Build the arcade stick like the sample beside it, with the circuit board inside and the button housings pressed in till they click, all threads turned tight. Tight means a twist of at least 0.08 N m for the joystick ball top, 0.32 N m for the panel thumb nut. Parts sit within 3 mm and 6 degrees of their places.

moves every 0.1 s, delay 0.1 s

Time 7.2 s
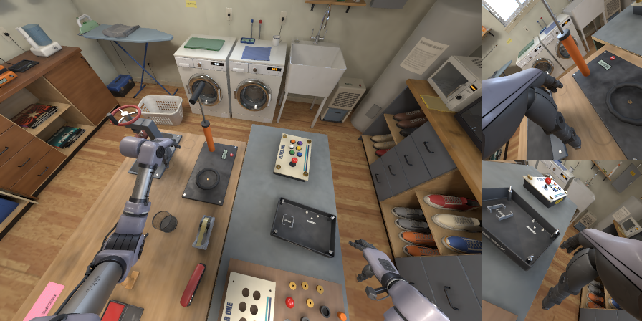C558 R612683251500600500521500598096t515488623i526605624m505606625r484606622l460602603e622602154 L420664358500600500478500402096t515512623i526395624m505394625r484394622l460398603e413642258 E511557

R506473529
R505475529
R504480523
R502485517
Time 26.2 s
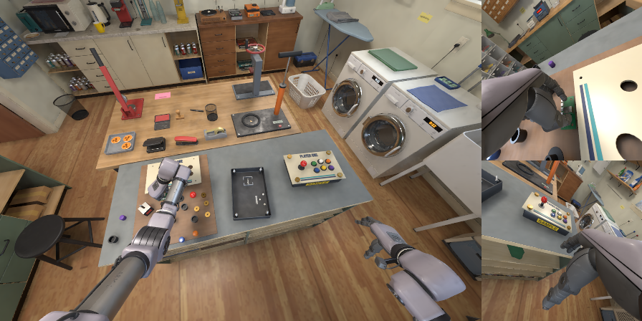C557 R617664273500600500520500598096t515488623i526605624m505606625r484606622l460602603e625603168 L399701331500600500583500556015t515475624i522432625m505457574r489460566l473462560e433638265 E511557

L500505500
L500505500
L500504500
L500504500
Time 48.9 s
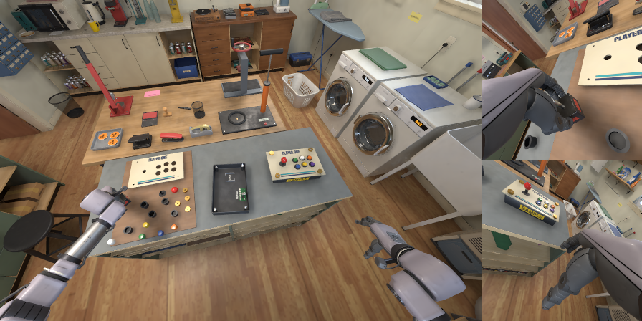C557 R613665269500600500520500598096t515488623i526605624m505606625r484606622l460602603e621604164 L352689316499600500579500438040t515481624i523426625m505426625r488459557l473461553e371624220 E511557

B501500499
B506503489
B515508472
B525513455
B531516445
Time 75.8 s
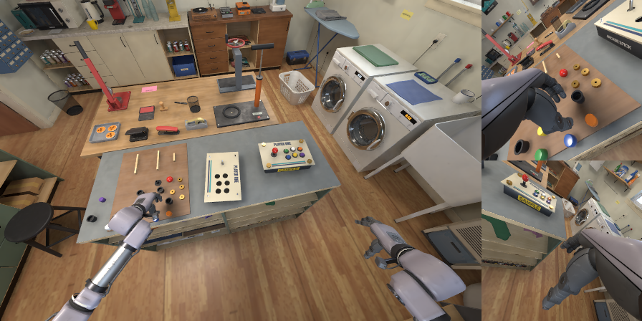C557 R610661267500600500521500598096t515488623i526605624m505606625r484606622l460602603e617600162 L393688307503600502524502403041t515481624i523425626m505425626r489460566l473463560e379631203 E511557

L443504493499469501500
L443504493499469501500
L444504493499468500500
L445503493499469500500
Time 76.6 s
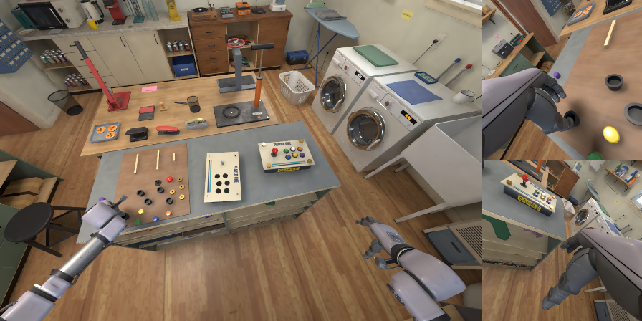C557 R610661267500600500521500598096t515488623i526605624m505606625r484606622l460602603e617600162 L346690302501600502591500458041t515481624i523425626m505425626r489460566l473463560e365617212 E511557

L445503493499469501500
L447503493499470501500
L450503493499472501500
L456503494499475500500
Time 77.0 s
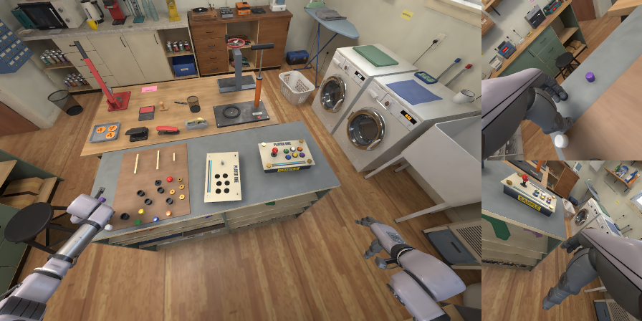C557 R610661267500600500521500598096t515488623i526605624m505606625r484606622l460602603e617600162 L323692300500600501600500502041t515481624i523425626m505425625r489460566l473463560e367619222 E511557

L463503495499478500500
L480503497499487500500
hold
hold
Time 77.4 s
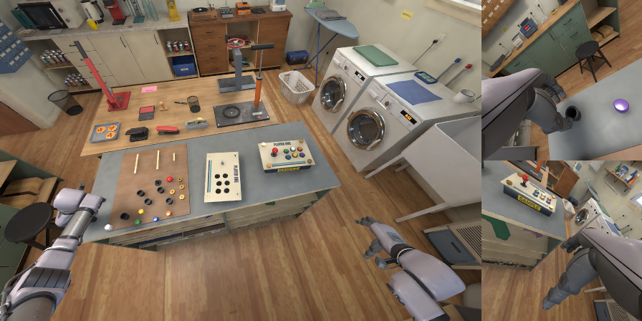C557 R610661267500600500521500598096t515488623i526605624m505606625r484606622l460602603e617601162 L308692298501600501595499531041t515481624i523425626m505425626r489460566l473463560e372621236 E511557

L501501500
hold
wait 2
L501501501
hold
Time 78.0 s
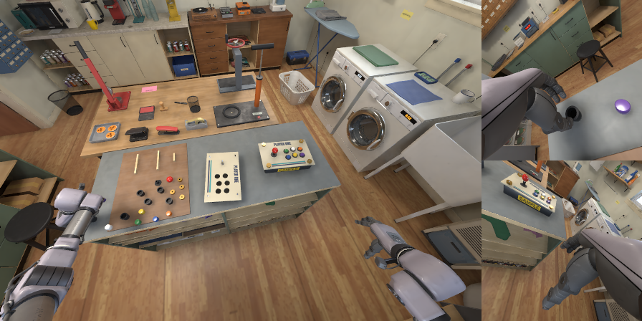C557 R610661267500600500521500598096t515488623i526605624m505606625r484606622l460602603e617601162 L308693297500600500595500531041t515481624i523425626m505425626r489460566l473463560e373621236 E511557

hold
hold
L501508500
L501516500
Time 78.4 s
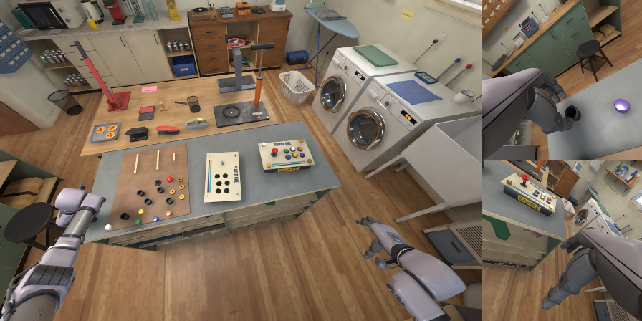C557 R610661267500600500521500598096t515488623i526605624m505606625r484606622l460602603e617600162 L308693298500600500595500531041t515481624i523425626m505425626r489460566l473463560e374622237 E511557

L501518499
L500515499
L500510500500500501500
L501507501
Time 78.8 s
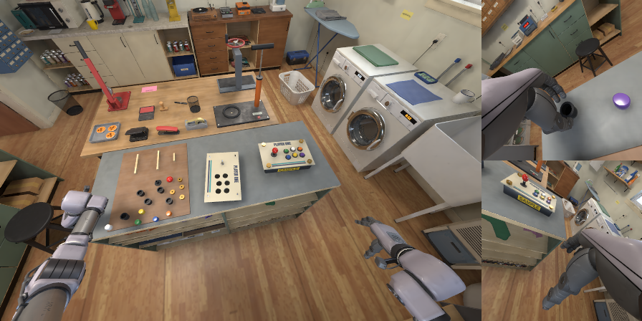C557 R610661267500600500521500598096t515488623i526605624m505606625r484606622l460602603e617601162 L308699297500600500595500531041t515481624i523425626m505425626r489460566l473463560e377624241 E511557

hold
hold
hold
hold
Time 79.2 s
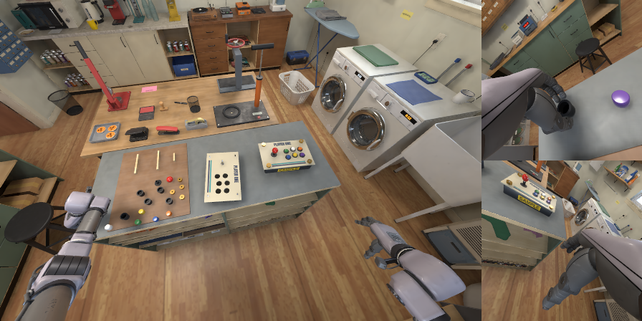C557 R610661267500600500521500598096t515488623i526605624m505606625r484606622l460602603e617601162 L309701298500600500595500531041t515481624i523425626m505425626r489460566l473463560e379625242 E511557

hold
L499499500
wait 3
L500500500500501500500t500498500i500502500m500502500
Lt500495500i499505500m500505500
L500500500500501500500t500495500i499506500m500505500
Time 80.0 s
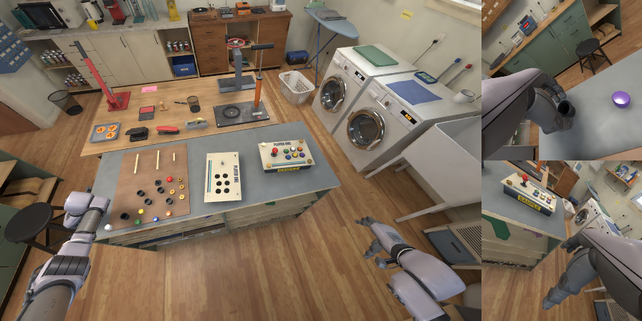C557 R610661267500600500521500598096t515488623i526605624m505606625r484606622l460602603e617600162 L308701298500600500595500530041t515481624i523425626m505426626r489460566l473463560e379625242 E511557

L500500500500502500500t500495500i499506500m500506500
Lt500496500i499506500m500506500
L500500499500502500500t500499500i499506500m500506500
Lt500496499i500503499m500502499l500500499
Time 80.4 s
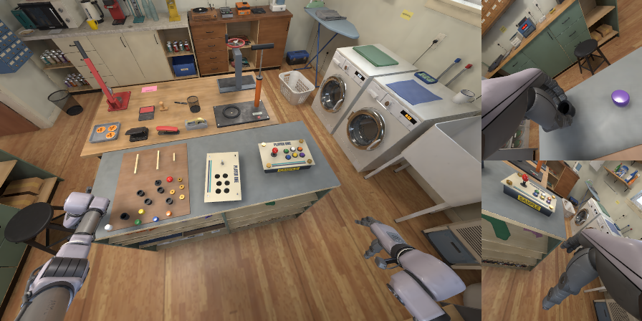C557 R610661267500600500521500598096t515488623i526605624m505606625r484606622l460602603e617600162 L308701298500600500596500528030t515477625i522432626m505432626r489460566l473463560e378625241 E511557

L500501500500501500500t501486497i500505498m500504498r500499498l500500498
L500501501500502500500t502477494i499507497m500507496r500500497l500500497
Lt502477493i499509497m500509496r500500497
L500500499500501500500i499512497m500511496r500500497l500500497
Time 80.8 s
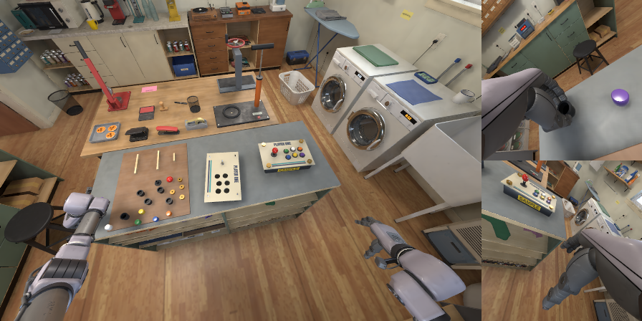C557 R610661267500600500521500598096t515488623i526605624m505606625r484606622l460602603e617600162 L308701298500600500597500526027t515475624i522433625m505433625r489460565l473463558e378625240 E511557

L500498500500501500500t502479494r500500497
L501488500500502500500r500500497l500500498
L505478502500503500500r500500497l500500498
L520476507500510500500
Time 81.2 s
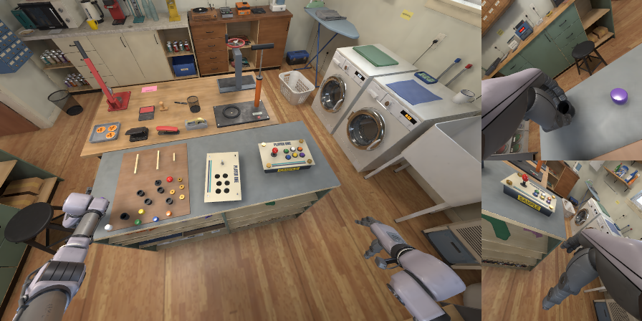C557 R610661267500600500521500598096t515488623i526605624m505606625r484606622l460602603e617600162 L309699298500600500597500524026t514474624i522433625m505433625r489460561l473463555e376624238 E511557

L537480513500518499500t503479494r500499497l500499498
L549487516500523499500
L552492518500525499500
L553496519500526499500r500499499l500499498
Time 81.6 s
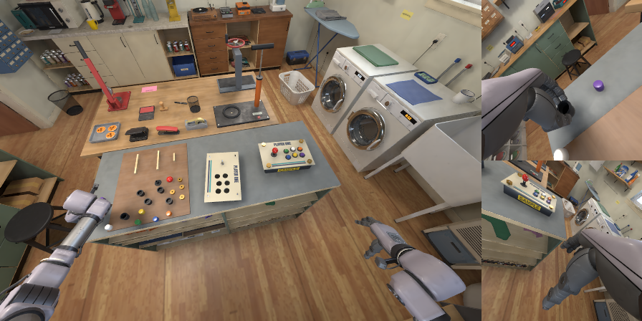C557 R610661267500600500521500598096t515488623i526605624m505606625r484606622l460602603e617600162 L321691302499600500600501502026t515474624i522433625m505433625r488459557l473462553e369620225 E511557

L553497519500527499500
L553496519500527500500
L552496518500526500500r500499499l500499499
L553496519500526499500
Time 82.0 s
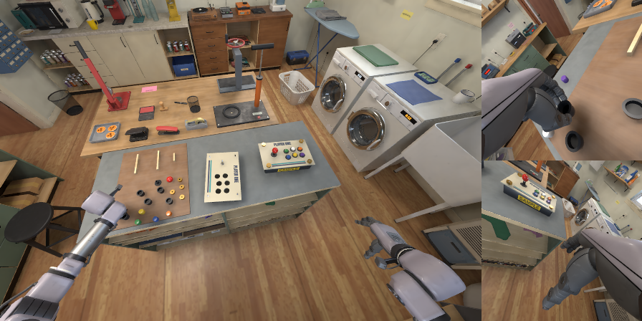C557 R610661267500600500521500598096t515488623i526605624m505606625r484606622l460602603e617601162 L343689309499600500594501465026t515474624i522433625m505433625r488458557l472461551e371624219 E511557

L551496519500525499500
L551496518500525500500
L552496518500526500500
L551496518500525499500
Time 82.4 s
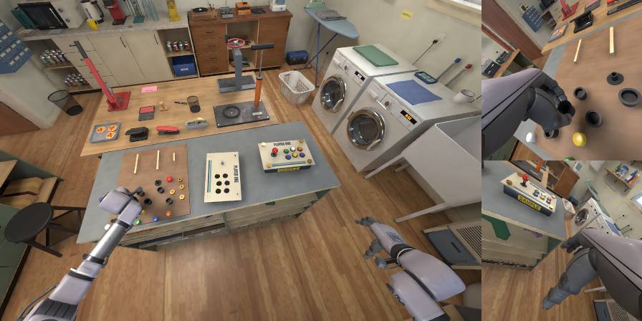C557 R610661267500600500521500598096t515488623i526605624m505606625r484606622l460602603e617601162 L368687318499600500571500430026t515474624i522433625m505433625r488457556l472460550e381633218 E511557

L552496519500526499500
L552496519501526499500
L552496519501526500500
L551496518500525500500
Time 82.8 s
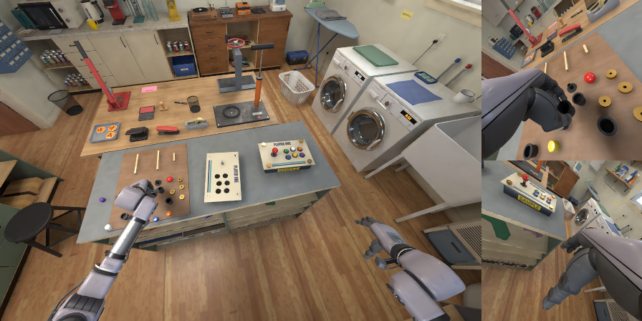C557 R610661267500600500521500598096t515488623i526605624m505606625r484606622l460602603e617601162 L388685325500600500544500410026t515474624i522433625m505433625r488457556l472460550e390639221 E511557

L553496519500526500500
L552496518500526500500
L552496518500526499500
L551496518500526499500
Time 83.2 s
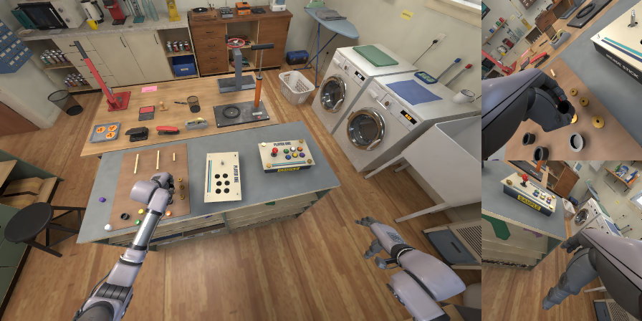C557 R610661267500600500521500598096t515488623i526605624m505606625r484606622l460602603e617601162 L410684332499600500508500400026t515474624i522433625m505433625r488457556l472460550e405645227 E511557

L551496518500526500500
L553496519500526500500
L553496519500526500500
L552495519500526500500
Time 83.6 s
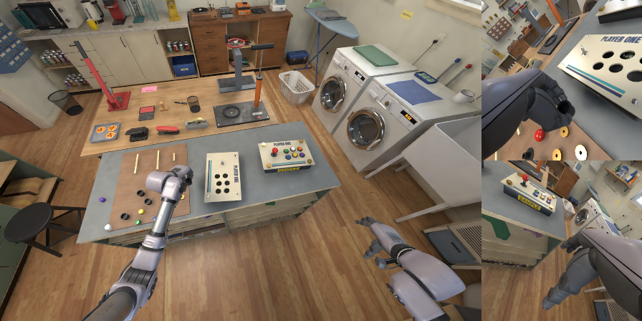C557 R610661267500600500521500598096t515488623i526605624m505606625r484606622l460602603e617601162 L432682339500600500471500404026t515474624i522433625m505433625r488457556l472460550e419647237 E511557

L551496518500526500500
L549497517500524500500
L546499516500522500500
L534505512500517500500
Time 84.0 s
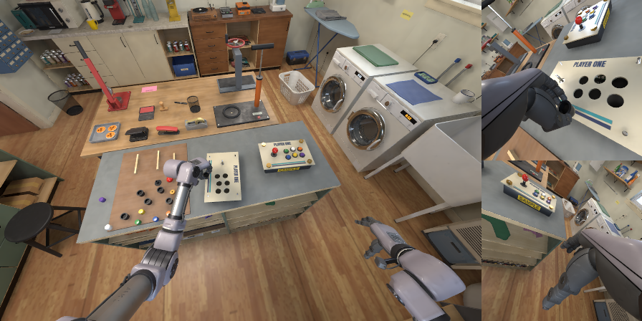C557 R610661267500600500521500598096t515488623i526605624m505606625r484606622l460602603e617601162 L453681347499600500439500421026t515474624i522433625m505433625r488457556l472460550e434643250 E511557

L521510508500511500500
L508509503
L503503501500501499500
hold
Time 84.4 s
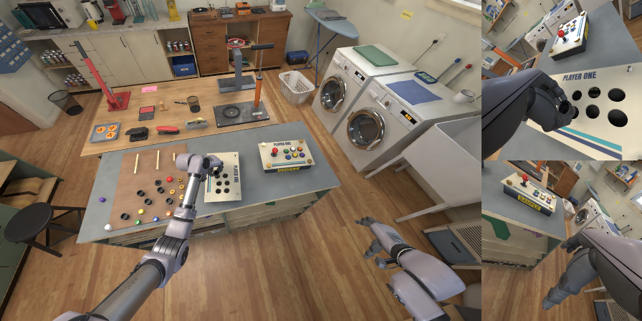C557 R610661267500600500521500598096t515488623i526605624m505606625r484606622l460602603e617601162 L464683351499600500426500433026t515474624i522433625m505433625r488457556l472460550e440640256 E511557

hold
hold
L500502500
L500505500
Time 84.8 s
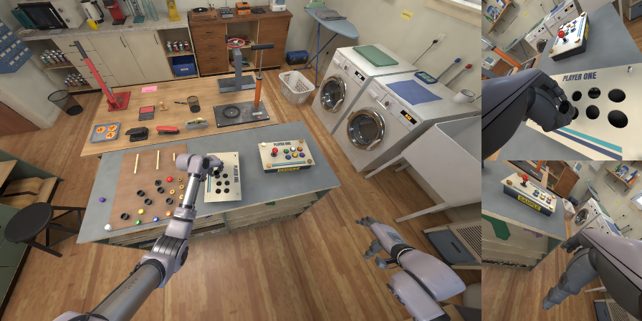C557 R610661267500600500521500598096t515488623i526605624m505606625r484606622l460602603e617600162 L464683350500600500426500433026t515474624i522433625m505433625r488457556l472460550e440640256 E511557

L501506500
L501506501
L500506501
L500505500
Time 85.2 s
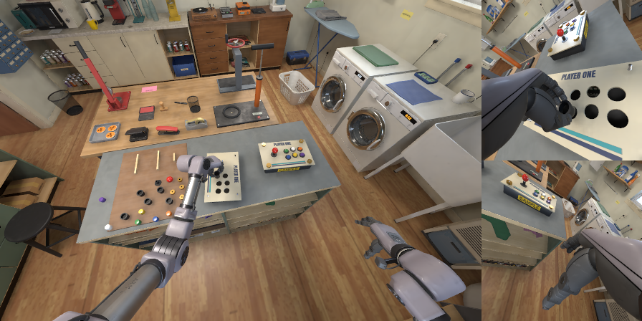C557 R610661267500600500521500598096t515488623i526605624m505606625r484606622l460602603e617600162 L464686351500600500426500433026t515474624i522433625m505433625r488457556l472460550e440640256 E511557

L500505500
L500504500
L500503500
L500503500
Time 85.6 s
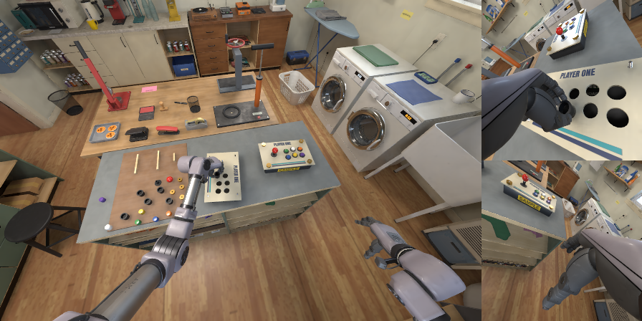C557 R610661267500600500521500598096t515488623i526605624m505606625r484606622l460602603e617600162 L464688351500600500426500433026t515474624i522433625m505433625r488457556l472460550e440640256 E511557

L500503500
L500503500
L500503500
L500505500
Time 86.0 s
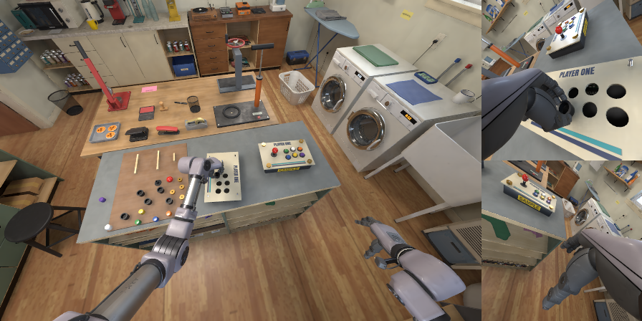C557 R610661267500600500521500598096t515488623i526605624m505606625r484606622l460602603e617600162 L464689351500600500426500433026t515474624i522433625m505433625r488457556l472460550e440640256 E511557

L500505500
L500504500
L500503500
hold
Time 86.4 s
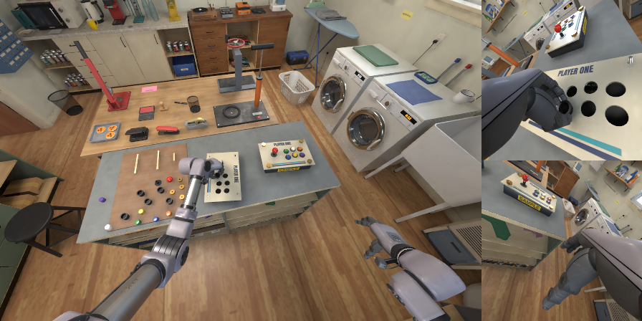C557 R610661267500600500521500598096t515488623i526605624m505606625r484606622l460602603e617600162 L464691351500600500426500433026t515474624i522433625m505433625r488457556l472460550e440640256 E511557

hold
L500500500
hold
Lt501488497i500507498m500506498
L500500500500499500500t500499500i500501500m500501500
Lt500501500i500499500m500499500
L500500500500500500500
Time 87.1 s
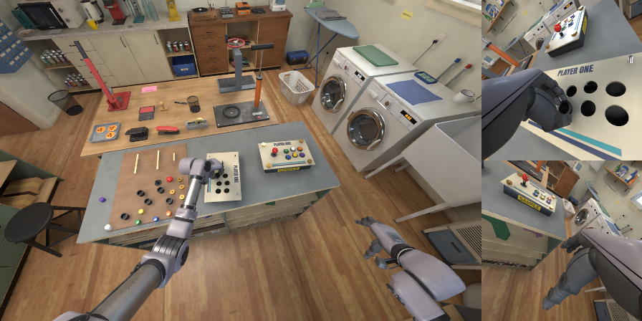C557 R610661267500600500521500598096t515488623i526605624m505606625r484606622l460602603e617600162 L464691351500600500426500433027t515475624i522433625m505433625r488457556l472460550e441640256 E511557

Lt500500499i500499500m500499500
Li500499500m500499500
Lt500504500i500495500m500495500
Li501494500m500494500r500502504l500501504
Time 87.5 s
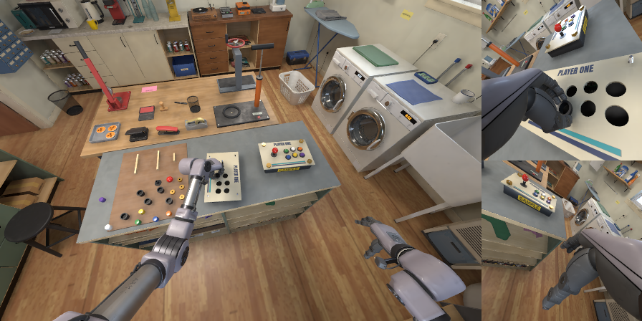C557 R610661267500600500521500598096t515488623i526605624m505606625r484606622l460602603e617600162 L464691351500600500426500433031t515477624i522431626m505431625r488457556l472460550e441640256 E511557

L500500500500499500500i500496500m500496500r500503506
Lt500501500m500499500r500502508l500501504
Ll500501505
L498495499500501500500t500501500i500499500m500499500r500500504
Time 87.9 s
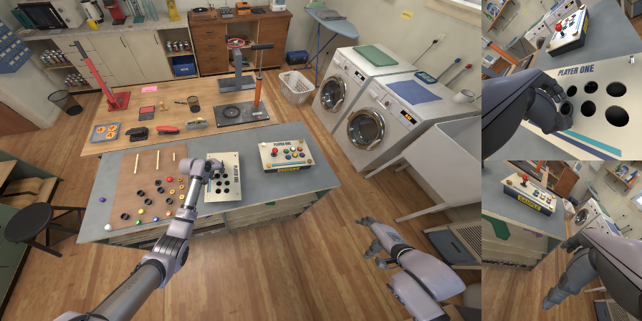C557 R610661267500600500521500598096t515488623i526605624m505606625r484606622l460602603e617600162 L464691351500600500427500432039t515480624i523426626m505426626r489460563l473461555e441640256 E511557

L495485497l500501504
L484481493500503500500
L468486486500506500500r500500501
L455495479500508500500
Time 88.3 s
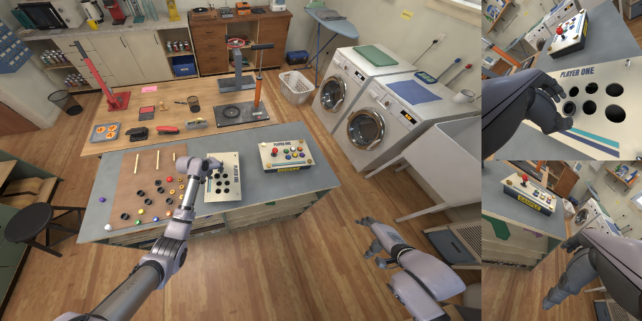C557 R610661267500600500521500598096t515488623i526605624m505606625r484606622l460602603e617600162 L461686349500600500425500434041t514481624i523425626m505425626r489460565l473462559e438641255 E511557

L449499476499510500500
L448501476499510500500
L447501477500510500500
L447502475500510500500
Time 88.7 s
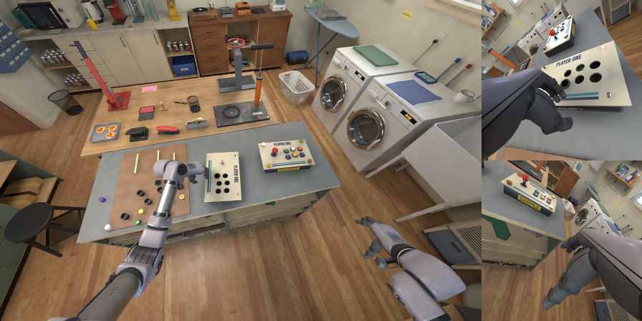C557 R610661267500600500521500598096t515488623i526605624m505606625r484606622l460602603e617600162 L441685340500600500417500444041t514481624i523425626m505425626r489460566l473462559e418642249 E511557

L449502476499510500500
L448502476499510500500
L449502477500509500500
L449502476500509499500
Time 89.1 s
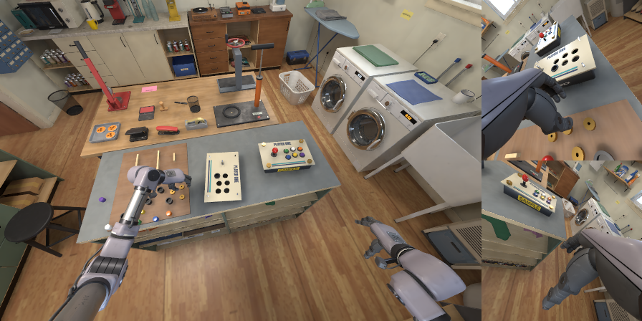C557 R610661267500600500521500598096t515488623i526605624m505606625r484606622l460602603e617600162 L419686330499600500410500457041t514481624i523425626m505425626r489460566l473462559e395636242 E511557

L448502476500510499500
L448501476499510500500
L447502476499510500500
L449502477500509500500
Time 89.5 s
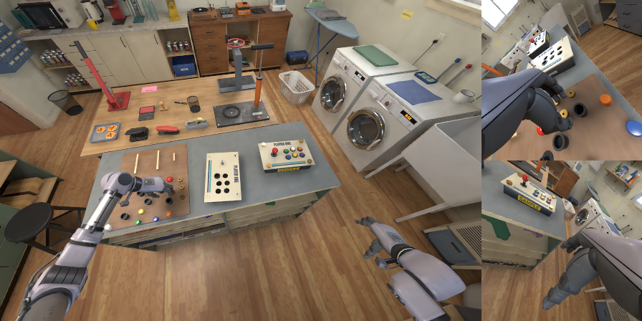C557 R610661267500600500521500598096t515488623i526605624m505606625r484606622l460602603e617600162 L397686320500600500404500470041t514481624i523425626m505425626r489460566l473462559e376625237 E511557

L449502476500509500500
L448502475499510500500
L448502476499510500500
L449501477500510501500
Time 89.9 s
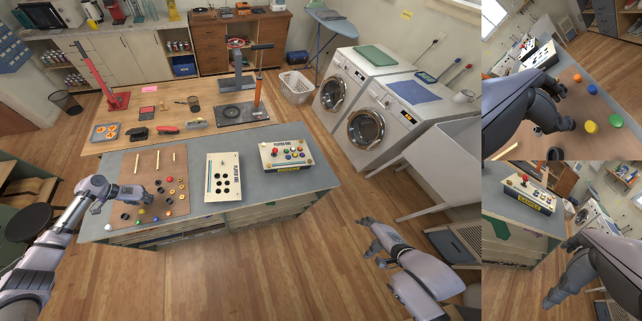C557 R610661267500600500521500598096t515488623i526605624m505606625r484606622l460602603e617600162 L372687309500600500401500486041t514481624i523425626m505425626r489460566l473462559e365612236 E511557

L452502478500509501500
L458504480500508501500
L470508486500506500500
L482509491499504500500
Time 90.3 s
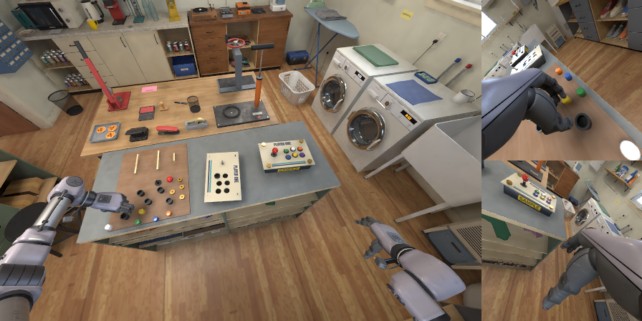C557 R610661267500600500521500598096t515488623i526605624m505606625r484606622l460602603e617600162 L355688301500600501400500497041t514481624i523425626m505425626r489460566l473462559e364610238 E511557

L493506496
hold
hold
hold
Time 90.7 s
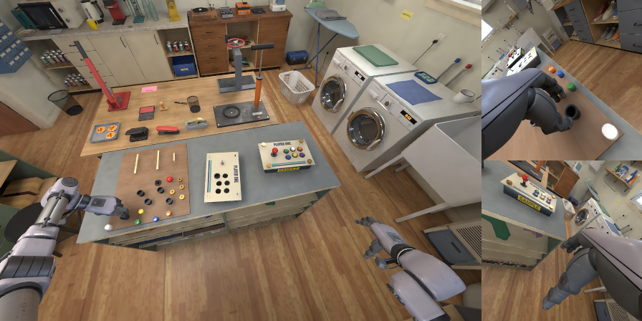C557 R610661267500600500521500598096t515488623i526605624m505606625r484606622l460602603e617601162 L350690299501600500400501500041t514481624i523425626m505425626r489460566l473462559e367611242 E511557

hold
L501509501
L501517501
L502519501
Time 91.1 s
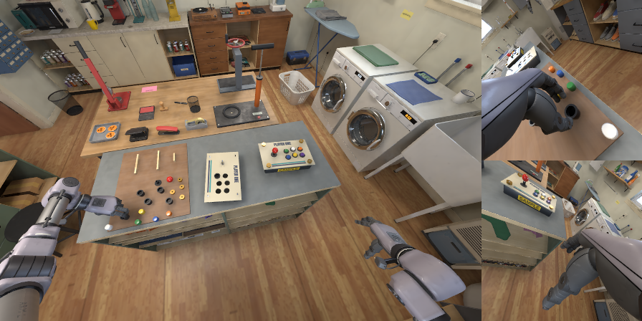C557 R610661267500600500521500598096t515488623i526605624m505606625r484606622l460602603e617600162 L350692299500600500400500500041t514481624i523425626m505425626r489460566l473462559e368612243 E511557

L501515500
L500511500
L500507500
hold
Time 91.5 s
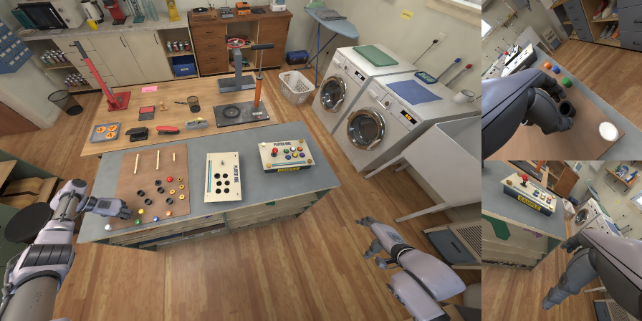C557 R610661267500600500521500598096t515488623i526605624m505606625r484606622l460602603e617601162 L351698299501600500400501500041t514481624i523425626m505425626r489460566l473462559e373615249 E511557

L500501500
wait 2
Lt501498500i500503500m500502500
L500500500500499500500t501495500i499506500m500506500
L500500500500498500500
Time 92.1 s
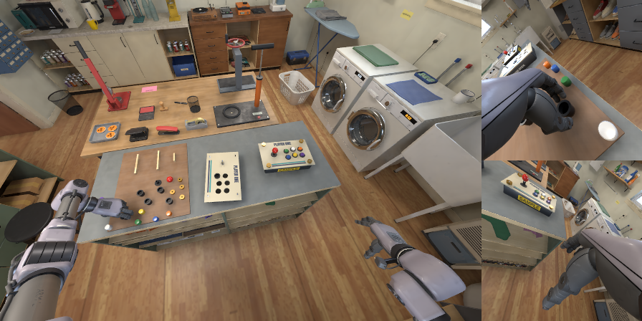C557 R610661267500600500521500598096t515488623i526605624m505606625r484606622l460602603e617601162 L351699299500600500400500500040t515481624i523426626m505425626r489460566l473462559e374615250 E511557

Lt500496500i499506500m500506500
L500500500500499500500t500496500i499506500m500506500
L500500500500498500500t500501500i500502500m500506500
Lt500499500i500503499m500501499
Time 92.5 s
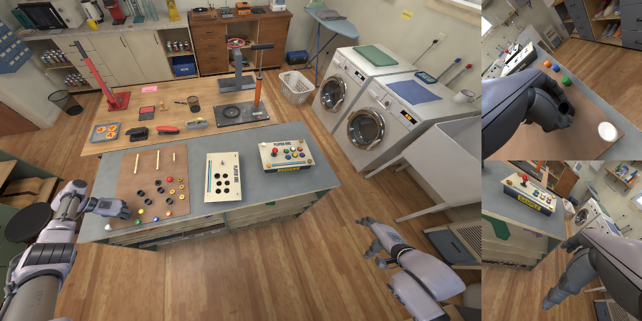C557 R610661267500600500521500598096t515488623i526605624m505606625r484606622l460602603e617600162 L351699299500600500400500498030t515477624i522432626m505432626r489460566l473462559e373615249 E511557

L500500500500499500500t501490498i500505498m500503498r500500499l500500499
L500500501500498500500t501481496i499508498m500505497r500500497l500500497
L500500500t501479495i499509498m500507497
L500500500500498500500i499510497m500509497r500500497
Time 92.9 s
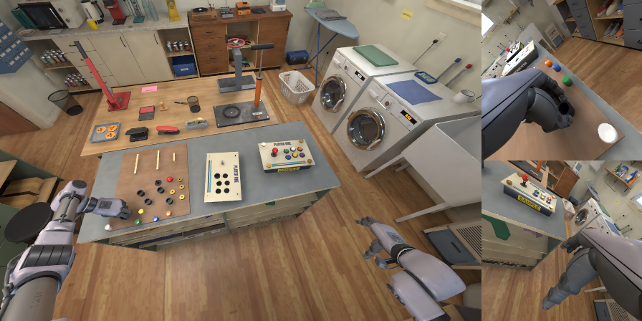C557 R610661267500600500521500598096t515488623i526605624m505606625r484606622l460602603e617600162 L351699299500600500400500495027t515476624i522433625m505434625r489460564l473462558e373615248 E511557

L500498500t502481495i499512497r500500497l500500498
L501488501m500510497l500500498
L506477502t502480494r500500497l500500498
L522476508t503479494r500499497l500500498
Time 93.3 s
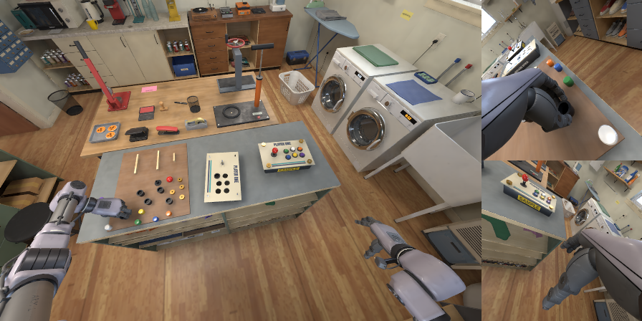C557 R610661267500600500521500598096t515488623i526605624m505606625r484606622l460602603e617600162 L351697300500600500400500494026t515475624i522434626m505434625r489460561l473462555e371614245 E511557

L539481513m500510496l500499498
L552488518501499499500i499512496r500499497l500499498
L553493518
L554495519
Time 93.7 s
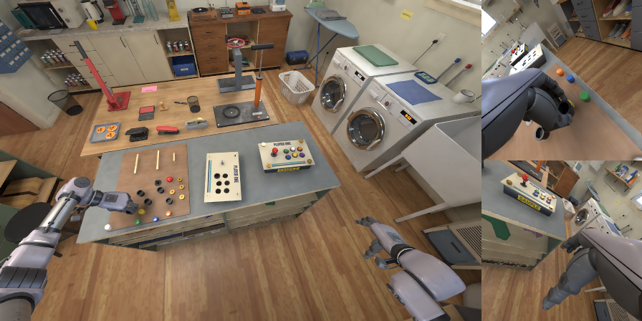C557 R610661267500600500521500598096t515488623i526605624m505606625r484606622l460602603e617600162 L365689304499600500400499494026t515475624i522434626m505434625r488459558l473462553e365612235 E511557

L554495520r500499499l500499499
L554496520500499500500
L553496519
L554496520
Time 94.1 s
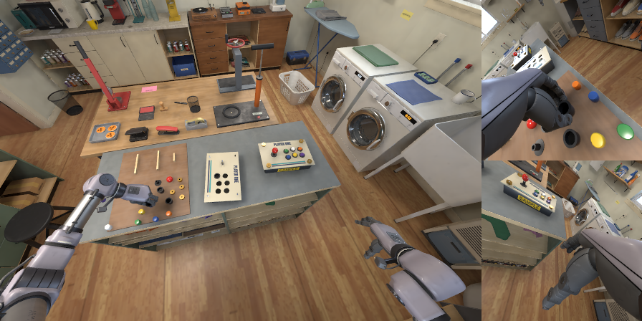C557 R610661267500600500521500598096t515488623i526605624m505606625r484606622l460602603e617601162 L387687312499600500400499493026t515475624i522434625m505434625r488458556l472461552e371620236 E511557

L554496520
L554496520500499499500
L553496519
L553496519
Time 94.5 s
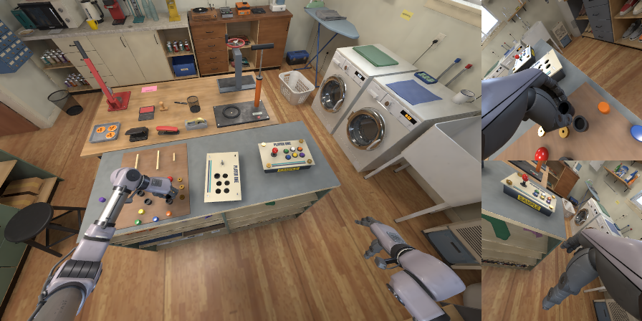C557 R610661267500600500521500598096t515488623i526605624m505606625r484606622l460602603e617601162 L413685321500600500400500491026t515475624i522434625m505434625r488458556l472461552e391634243 E511557

L554496519
L554495519501499500500
L553495519
L553496519t501479494r500499500l500499499
